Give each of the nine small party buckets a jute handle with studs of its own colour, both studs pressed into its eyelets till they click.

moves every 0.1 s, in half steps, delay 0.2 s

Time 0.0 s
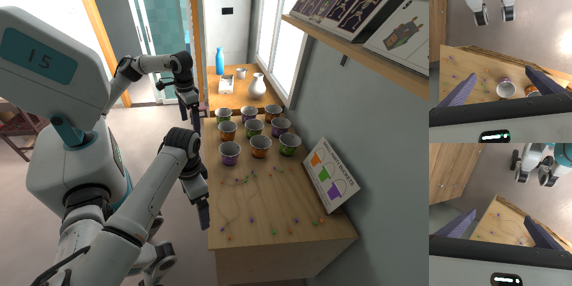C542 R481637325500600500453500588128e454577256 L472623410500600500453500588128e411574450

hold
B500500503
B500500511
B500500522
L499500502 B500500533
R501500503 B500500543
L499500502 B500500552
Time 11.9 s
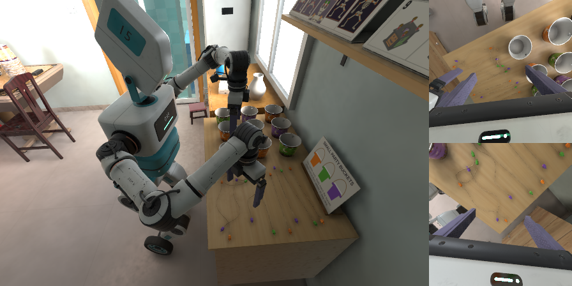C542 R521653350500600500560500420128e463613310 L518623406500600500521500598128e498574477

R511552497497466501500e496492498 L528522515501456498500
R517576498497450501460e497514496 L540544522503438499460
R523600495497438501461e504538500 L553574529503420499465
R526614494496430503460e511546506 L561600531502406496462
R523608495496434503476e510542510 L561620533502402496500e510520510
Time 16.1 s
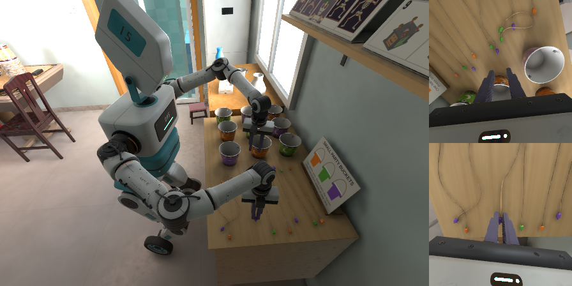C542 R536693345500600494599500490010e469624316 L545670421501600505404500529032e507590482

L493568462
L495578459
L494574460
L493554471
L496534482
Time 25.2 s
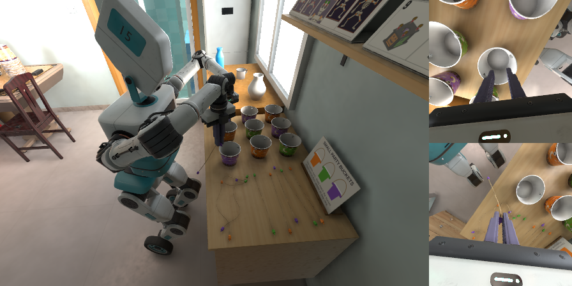C542 R503644400500600500584500555010e466574337 L512670484497600504416500446032e476599546

R567556398e493540458
R554534418e492522473
R539514441e495514484
R522504469
R508500489
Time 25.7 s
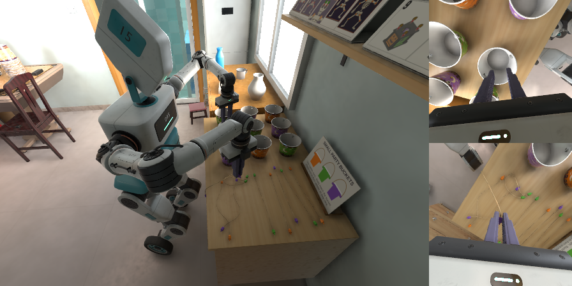C542 R520660373499600500584500555010e466588322 L512670484497600504416500446032e476599546

hold
R500498500
hold
hold
hold
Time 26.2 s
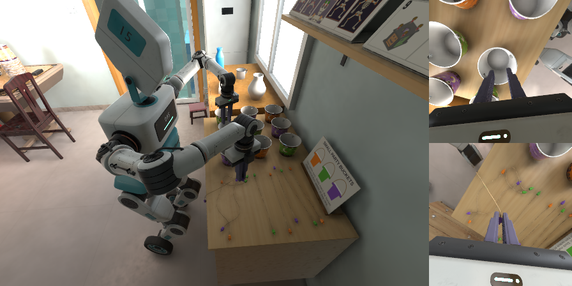C542 R522660371500600500584500555010e466589321 L512670484497600504416500446032e476599546

hold
hold
hold
L497486485
L491470466
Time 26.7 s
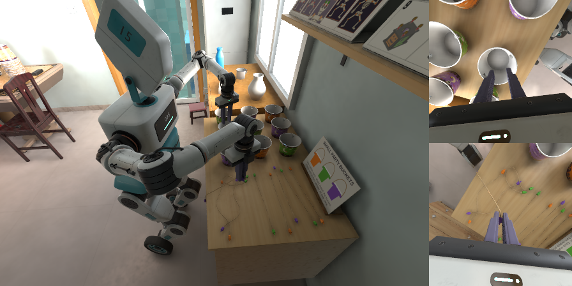C542 R522660371500600500584500555010e465589321 L512670484497600504416500446032e476599546

L485464435
L480470407
L476484385e558444413
L471494370e560442389
L467500364
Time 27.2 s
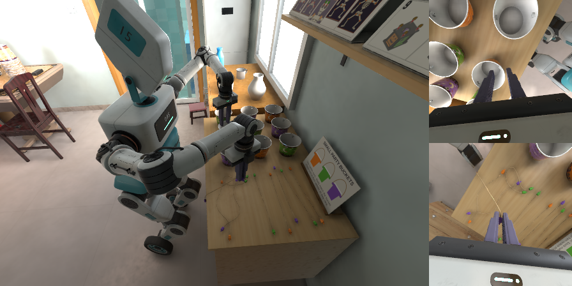C542 R522660371500600500584500555010e466589321 L509663467498600504416500446032e484591537

L470504363
L470514363
L471532366e533492363
L475562382e527510371
L481590405
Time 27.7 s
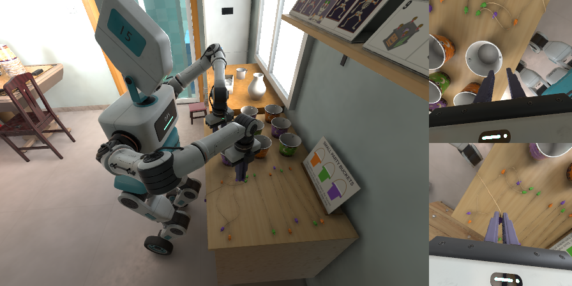C542 R522660371500600500584500555010e466589321 L500665429497600505416500446032e499579502

L488604439
L493600467
L499574486
L502546496498500499500
L502522501
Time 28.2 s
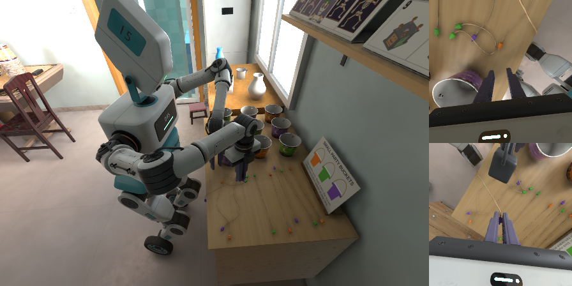C542 R522660371500600500584500555010e466589321 L496687411497600505416500446032e506588475

hold
hold
hold
L494500494
L485500490
L475500484
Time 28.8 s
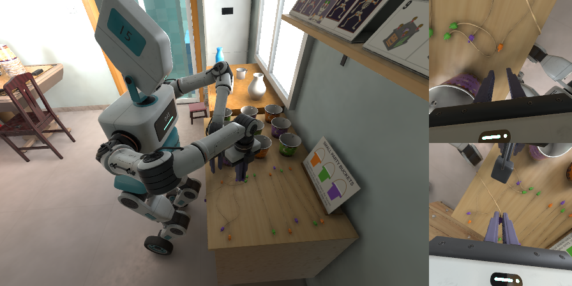C542 R522660371500600500584500555010e466589321 L496693410497600504416500445032e507591474

L468500480
L473500483
L483500489
L491500495
hold
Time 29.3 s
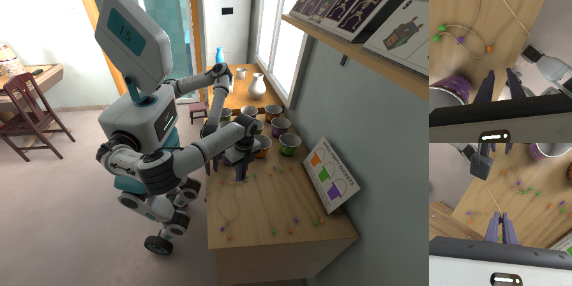C542 R522660371500600500584500555010e466589321 L490693406497600504416500446032e506591468

hold
hold
R500494500 L500484500
R500486500 L502464501
R500474500500502500500 L507436513500502500500
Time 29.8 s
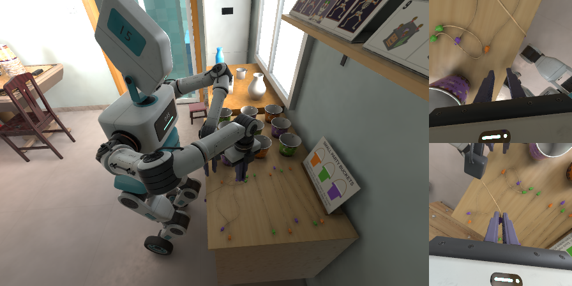C542 R522660371500600500584500555010e466589321 L489693405497600504416500446032e505591467

R500464500500504500500 L513416530500506500500
R499454502500506500500 L526418557500510500500e488460580
R497448501500508500500 L537434586502516501500e488472601
R497446501500508500500 L547460610502520501500e490494620
R500444500499508502500 L555486621502522501500e488512628
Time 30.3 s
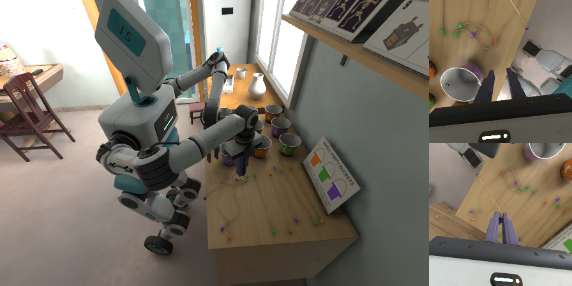C542 R522652371500600500585500552010e464586322 L492675412498600504414500449032e503582480

R500446500499508502500 L552498615502520501500e483520616
R500446500500508500500 L544502599502516501500e478522595
R498446499500506500500 L531502569503512499500
R500448500500504500500 L518502542503508499500
R499456502 L509502521
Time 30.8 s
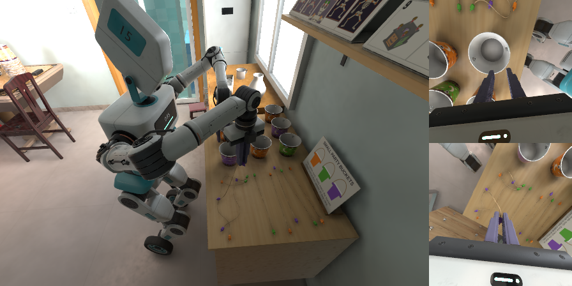C542 R521635371500600500590500545010e463580325 L506670444498600504406499467032e498585512

R498466504500502500500
R491480516 L502500501
R484490530498502499500
R477496542500504500500 L500500500
R472498551500504500500
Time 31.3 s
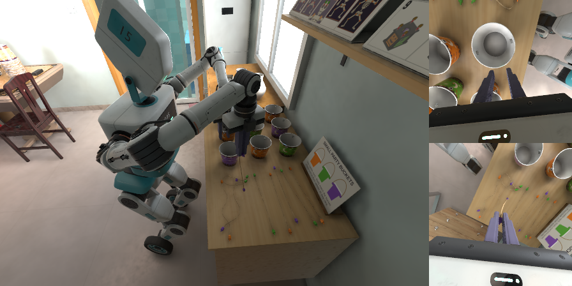C542 R520626373500600500590500543010e462576328 L508670448499600505405500469032e497586517

R471500553500504500500e498482520
R471500553502504501500
R471500553502504501500
R470502554502504501500
R470500554500506500500
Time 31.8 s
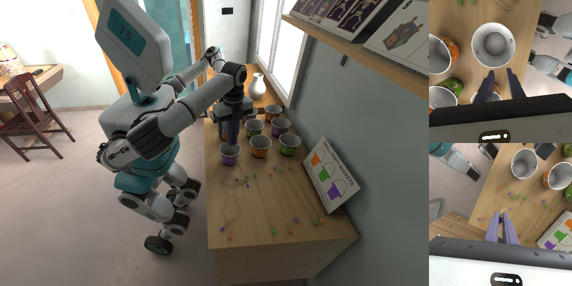C542 R512625387500600500592500539010e462572333 L508670448499600505405500469032e497586517

R470500554
R471500553500504500500
R471500553502506501500
R472500555502504501500e499484531
R474502552500504500500
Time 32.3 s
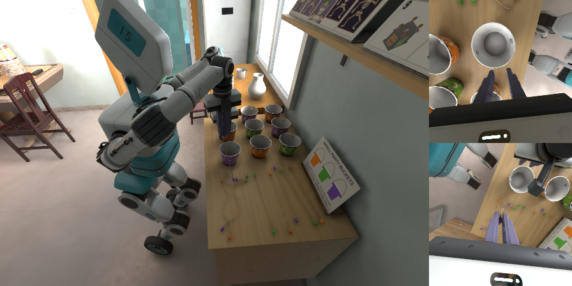C542 R504625402500600499594500534010e463568340 L508670448499600505405500469032e497586517

R476508544500504500500
R481516535
R490534515502502501500
R500550491
R513566459
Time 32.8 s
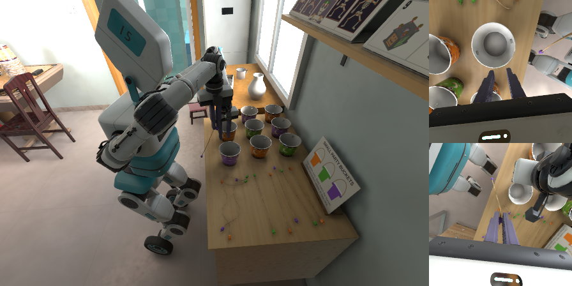C542 R498628414500600499595500532010e463565348 L508670448499600505405500469032e497586517

R522574430e502530442
R532578399e494536424
R538576380
R540568372
R541558374
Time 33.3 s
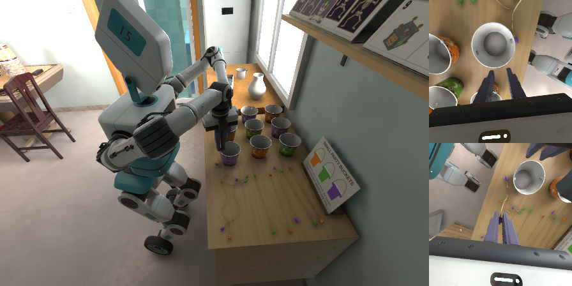C542 R503648396500600500595500531010e464573335 L508670448499600505405500469032e497586517

R534542391e475532445
R527526412
R520510443
R510502469
R505498487
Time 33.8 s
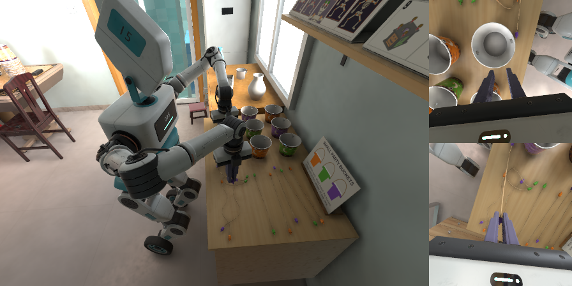C542 R513660367499600501595500531010e459585316 L508670448499600505405500469032e497586517

hold
hold
hold
hold
hold
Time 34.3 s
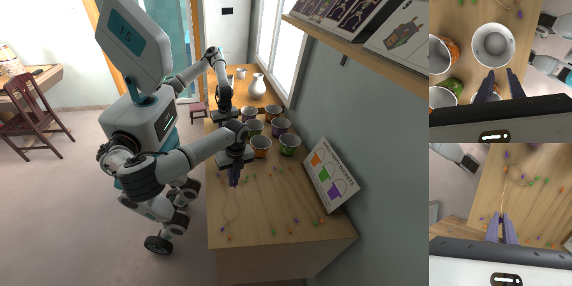C542 R514660364500600500595500531010e458586315 L508670448499600505405500469032e497586517

R501500503
hold
hold
hold
hold
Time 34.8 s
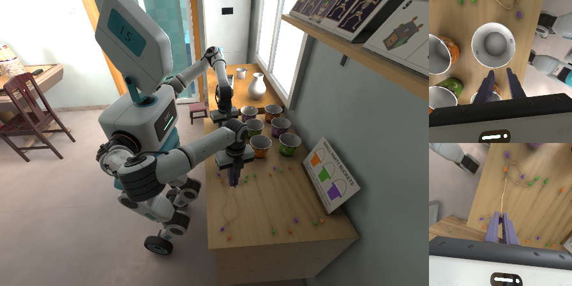C542 R514660364500600500595500531010e458585315 L508670448499600505405500469032e497586517

L497500485500498500500
L495500468500496500500
L490500440500492500500
L484500412500488500500
L480504387500486500500e524484388
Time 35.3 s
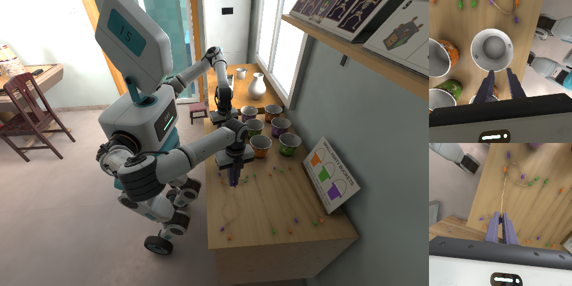C542 R514660364500600500595500531010e458586315 L507670445498600505405500468032e498586514

L477512376500484500500e519490374
L479534384498484499500e514508382
L484558405498488499500e512526399
L490580435497492501500e513540425
L494588460497494501500
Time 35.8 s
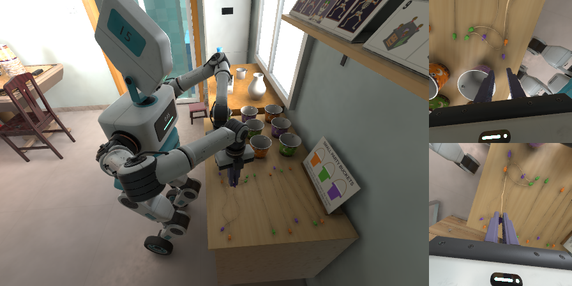C542 R514660364500600500595500531010e458585315 L502676412498600506411500454032e504584483

L498568483
L502542496
L502520501
hold
hold
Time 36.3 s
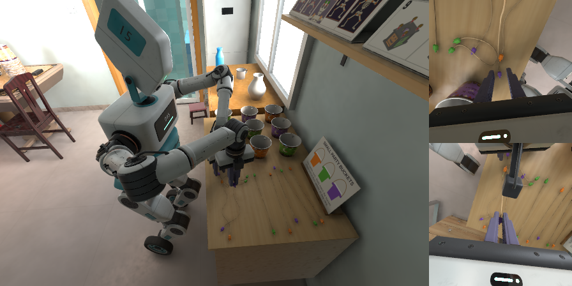C542 R514660364500600500595500531010e458585315 L500693405497600505413500451032e507594470

hold
L501504503500504500497
L499512506500508500491
L496524507500510500500
L496532507498512499490
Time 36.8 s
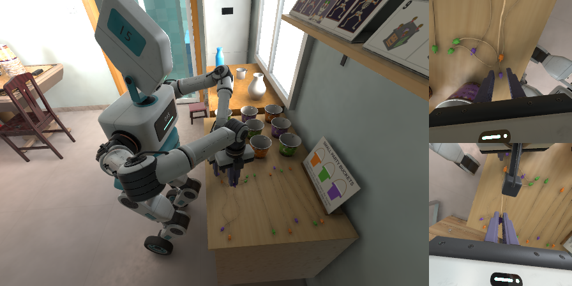C542 R514660364500600500595500531010e458585315 L500694405497600505412500453032e507594470

L499530506500510500500
L500522504500506500500
L499512502
L500504500501500498478
L500500500
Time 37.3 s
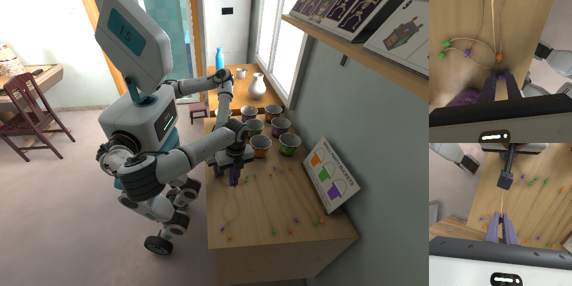C542 R514660364500600500595500531010e458585315 L500701407498600505408500460022e508598470

L500500500500500500500
hold
L500498500
R500504500 L500486500
R500510500 L500468500
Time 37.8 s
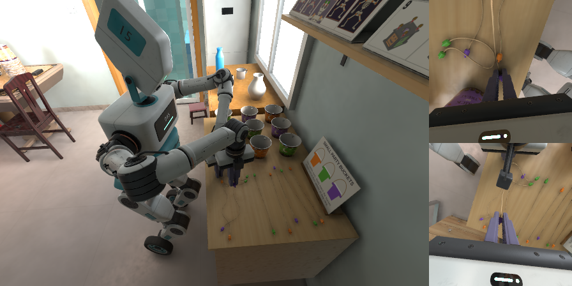C542 R514660364500600500595500531010e458585315 L500701407498600505408500460010e508598469

R498518499 L499442502
R500526496 L498418504
R503532490 L498402508496500500500
R504534489500498500500 L497402514494498499500e481446547
R499526493500490500500 L505422523496490498500
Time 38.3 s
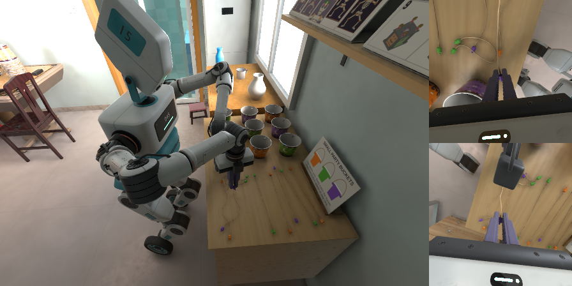C542 R514665364500600500595500531010e458587314 L500686407499600504408500460010e507591473

R496516500499478497500 L519448533498480499500
R486508517501458498500 L542476541497462501500
R476502535500440500500e506500506 L562494550500444500500
R468500551499424502500e513496514 L580500555500428500500
R464500567499414502500e522498523 L588500555501418498500
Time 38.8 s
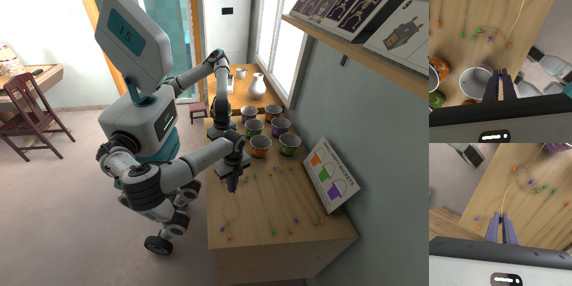C542 R512670365500600500585499553010e459591313 L506670416499600499420499440010e503582487

R463502580499412502500e528500531 L591500547501416498500
R467500589502410501500e535500540 L587500536503416499500
R474500598502410501500 L581500526501414498500
R482502604500412500500 L571500516501416498500
R493506601500422500500 L556506510501426498500
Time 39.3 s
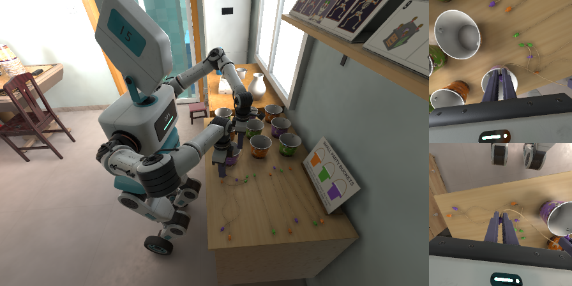C542 R503670386500600500517500599010e465590320 L530670429499600500487500401010e502582496

R502510588502434501500 L539512503501440498500
R505518562502454501500 L523520499501458498500
R505524537503474499500e517510532 L512524500500474500500
R502516517503488499500e507506513 L504516500498488499500
Re501502503
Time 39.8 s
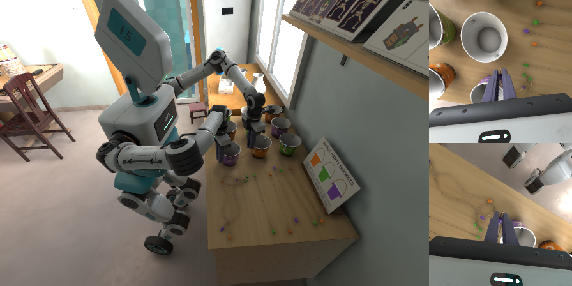C542 R501673409499600499457500590010e478594339 L541673431500600500543500410010e504584492

R500500500 Le497494496
hold
hold
hold
hold
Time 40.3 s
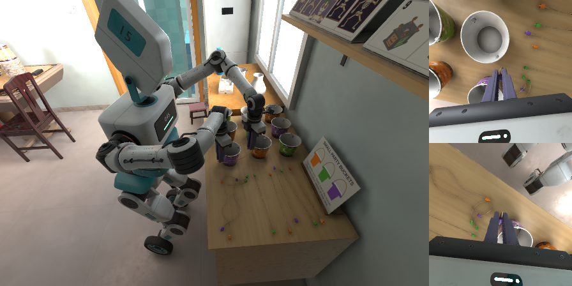C542 R502675410500600500454500589010e478594340 L542675431500600500546500411010e504584492

R501500498
hold
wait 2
R497504505 L496502507
R494508515498498499500 L490508515e501508519
R490514531 L481514526500498500500e501514535
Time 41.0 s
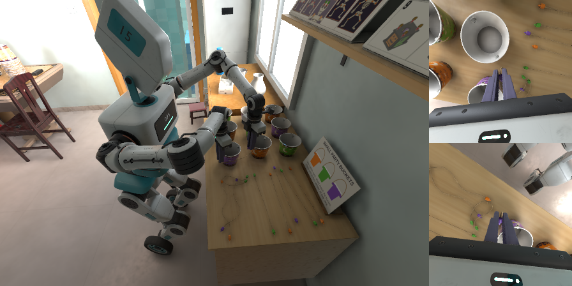C542 R502675410500600500454500589010e478594340 L542675431500600500546500411010e504584492

R486520542 L475520537e497510544
R480522546 L474522543e492504544
R479522543 L476522544e494510545
R484516530 L483516532e498518538
R492510519 L488510518e501518523
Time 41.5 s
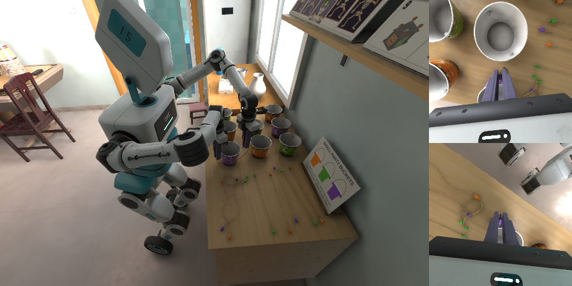C542 R498680420500600499453501588010e481595348 L536679440501600500547499412010e503586501

R499504511502498501500 L490504506502500501500
R503500506 L493502501
R507500504 L493500496
L495500497
R504500502 L496500498
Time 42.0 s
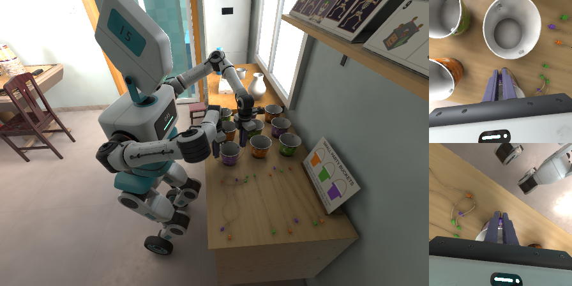C542 R497682424500600500453500588010e483597353 L533682443500600500547500412010e502589507

R502502501 L498502499
R502504501
L498504499
R503504499 L498506499
hold
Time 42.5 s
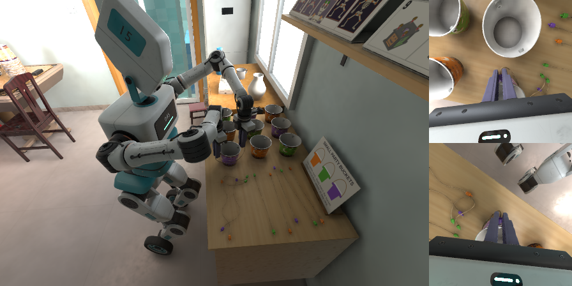C542 R497682425500600500452500588010e483597353 L532682443500600500547500412010e502588507

L498502499
R502502501 L496500498
R505500503 L495500497
R507500504 L493500496
R511500506 L489498494
R514498508 L486498492
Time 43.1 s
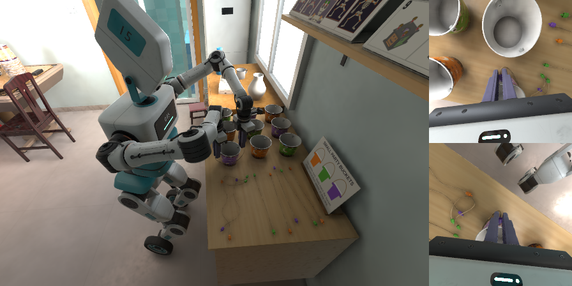C542 R498682425499600499452500588010e483597353 L532682443501600500547500412010e502588507

R518498510 L484498491
R518498510 L482500490
L482500490
L486500492
R508498502 L493502496
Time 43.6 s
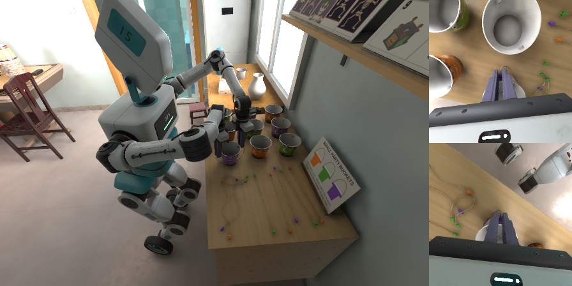C542 R499682425498600498452500588010e483598355 L531682442502600501547500412010e502588506

R503498499 L498504499
R500498500
L500500500
hold
hold
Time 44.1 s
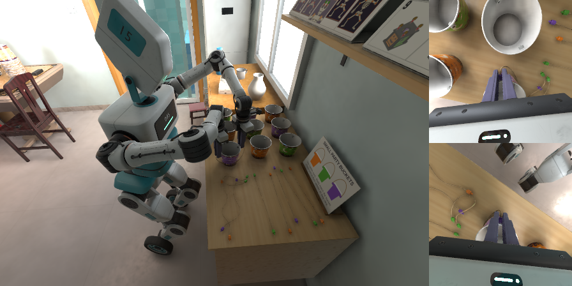C542 R499682425500600500453500588010e483598354 L531682442500600500547500412010e502588507

R500500500500500500514 L500500500500500500514
hold
hold
hold
hold
hold
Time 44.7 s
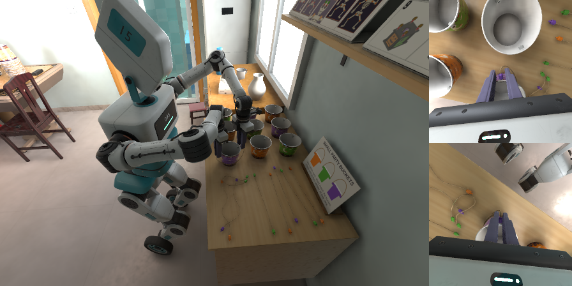C542 R499682425500600500453500588011e483598354 L531682442500600500547500412024e502588507

R500498500 L500498500
R496488498 L504486502500498500500
R497472494500504500500 L506474506500496500500
R506454481500512500500 L508460523499486497500
R519446465500522500500 L511452542500472496503
R536460442498538499500 L517466569498452495500e471498562
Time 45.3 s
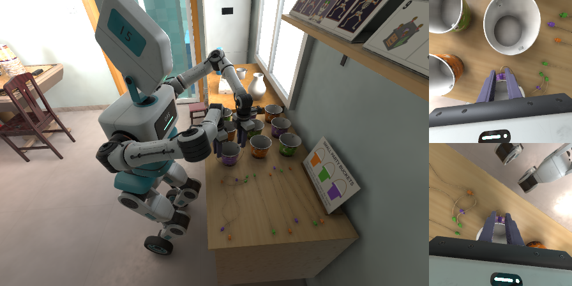C542 R499679425500600500454500589024e482596353 L531679443500600500548500412024e501587507

R551480419498552499503 L525486593498436492506e467520582
R562494402498562499500 L528498611497424489500e457536595
R566498390497568501500 L529500618494418490500e451544594
R568498387498570499500 L526500607494424490500e452546581
R568500387496572498500 L522500589495436493500e461542559
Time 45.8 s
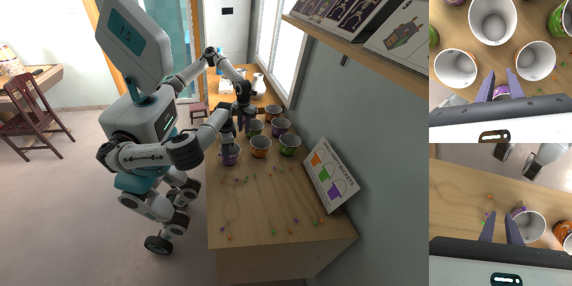C542 R510670406501600499493501600024e477592340 L537672464508600499584493447030e492589527

R568500387496572498500 L516500563497456494500
R570500388497570496503 L511502538497474496503
R570506388497570496500e493508483 L505502516
R570514388497570496500e499512493
R569538390497570496500 L500500500
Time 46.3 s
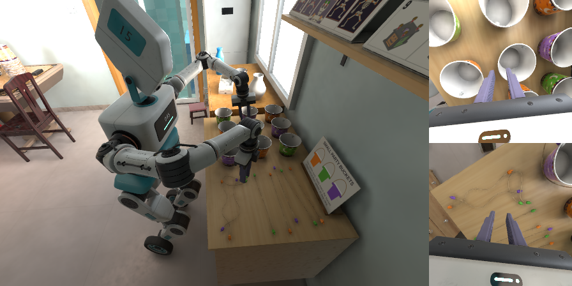C542 R529670375500600497558502581030e473594328 L542672486515599499599485497030e482599542

R568562391497570496500 L500498500500500500500
R562578404496562495500
R550582420496550495503
R537566445497534496500
R523542467497520496500
